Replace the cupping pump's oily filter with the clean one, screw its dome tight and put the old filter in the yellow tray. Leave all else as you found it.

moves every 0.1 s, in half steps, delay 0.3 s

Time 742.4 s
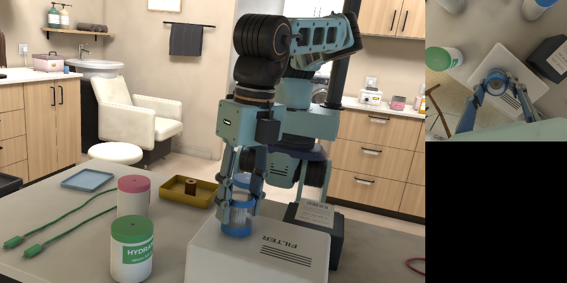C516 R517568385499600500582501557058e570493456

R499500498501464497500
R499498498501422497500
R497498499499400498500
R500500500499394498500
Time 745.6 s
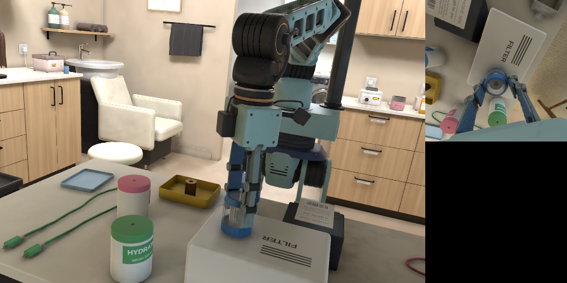C516 R517568385500600500529500404053e561483459

R500502500500536500500
R500502500500576500500
R500502500501598502500
R500502500501602502500
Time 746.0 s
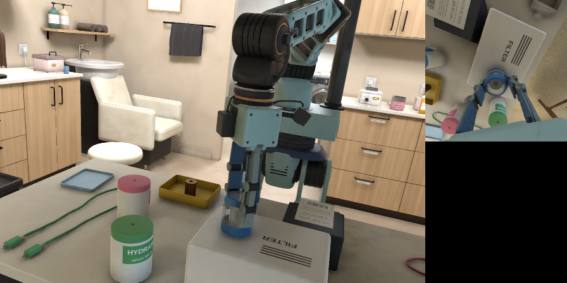C516 R517568385500600500525500403052e561483459

R500502500501602502500
R500500500501604502500
R500500500501604502500
R500500500502602504500
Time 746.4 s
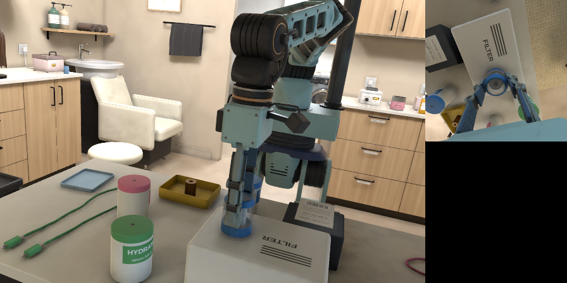C516 R517568385501600500454500411052e562484458

R500500500502602504500
R500500500502602504500
R500500500502602504500
R500500500502602504500
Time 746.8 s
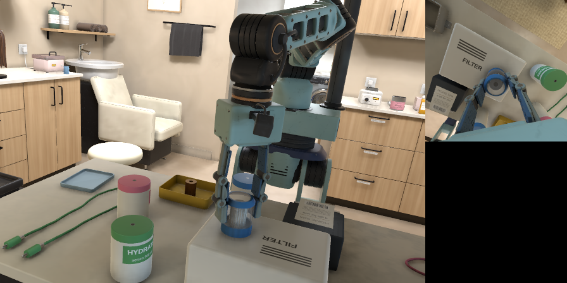C516 R517568385501600500405501470052e564486458

R500500500502604504500
R500500500503602503500
R500500500503604503500
R500500500503604503500
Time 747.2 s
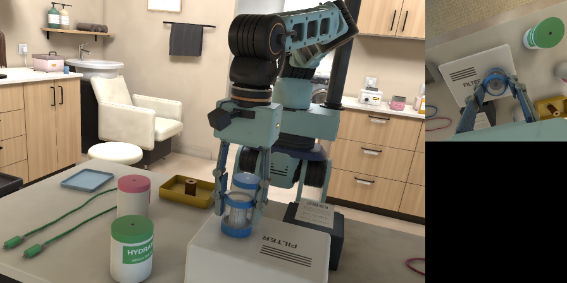C516 R517568385501600499411502546052e566488457

R500500500503604503500
R499500498505602502500
R499500498505586502500
R499500498504564500500
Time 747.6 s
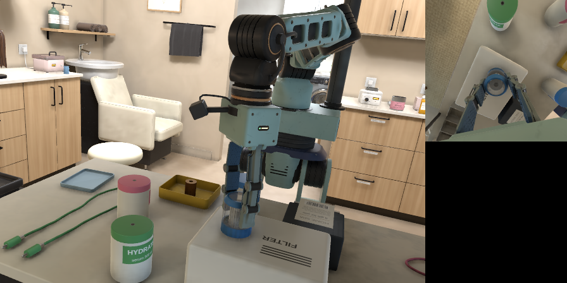C516 R517568385501600498470502595052e568490457

R499500498504556500500
R499500498504554500500
R499500498504536498500
R499500498502518499500
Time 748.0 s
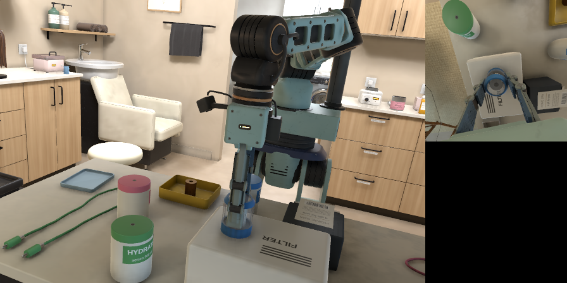C516 R517568385500600498529502596052e570491456

R499500498500508500500
hold
R499500498500504500519
hold
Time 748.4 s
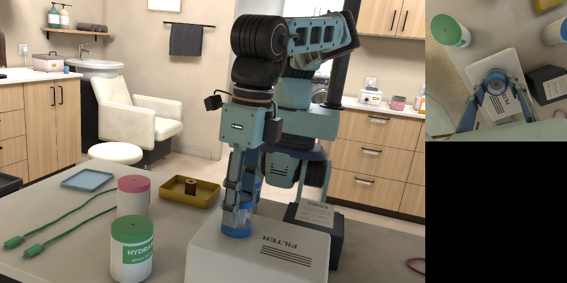C516 R517568385500600500547500588053e569493456

hold
hold
R501500502500502500504
R500488500
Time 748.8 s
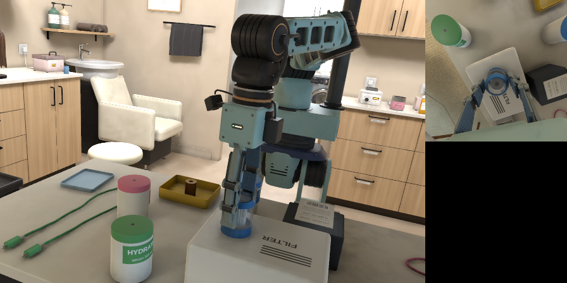C516 R517568385500600500548500588066e569493456

R500470500500500500508
R501444502
R502422504498500501509
R502424506486500504500
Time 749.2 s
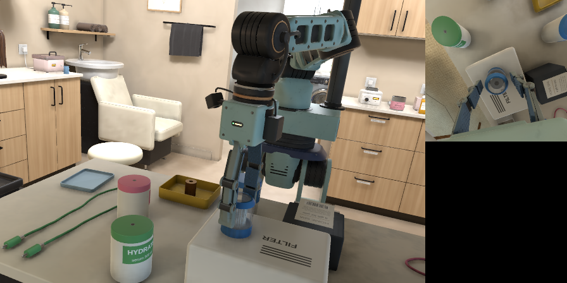C516 R517566385500600500548500587078e569492456

R505442511475500508507
R508452514470500511500
R507454517470500511507
R505454517470500511500
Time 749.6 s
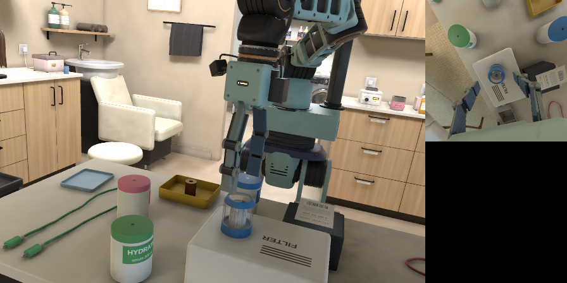C516 R517551386498600493548507587092e572484458

R505454517471500512506
R506456515472500512500
R504462514476500510500
R502474510483500507500
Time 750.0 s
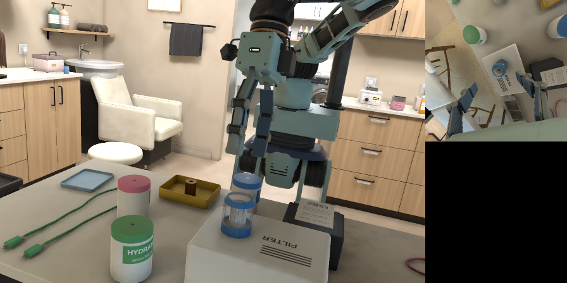C516 R518541389490595469547532582105e589469467

R502484506489500505500
R501492502
hold
hold
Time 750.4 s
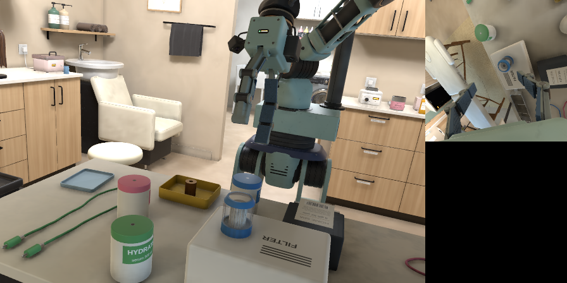C516 R519533392484587454544548576108e598459477

hold
hold
hold
hold
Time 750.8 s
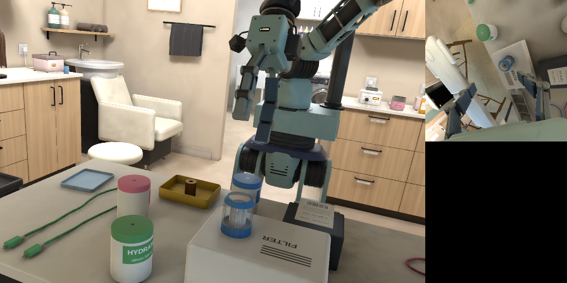C516 R519533392484587453544549575108e599458479

hold
hold
hold
hold
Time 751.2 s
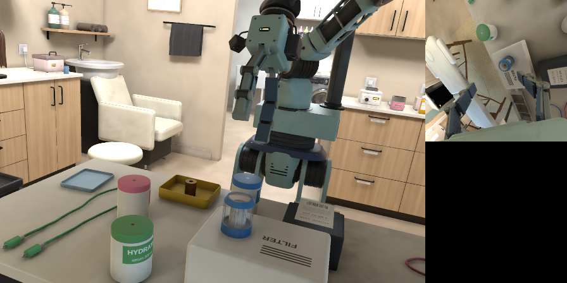C516 R519533392484587453544549575108e599458478

hold
hold
hold
hold
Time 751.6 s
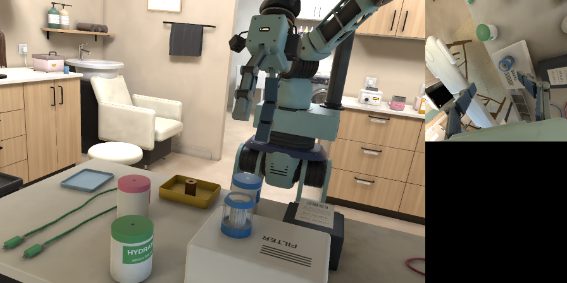C516 R519533392484587453544549575108e599458478

done
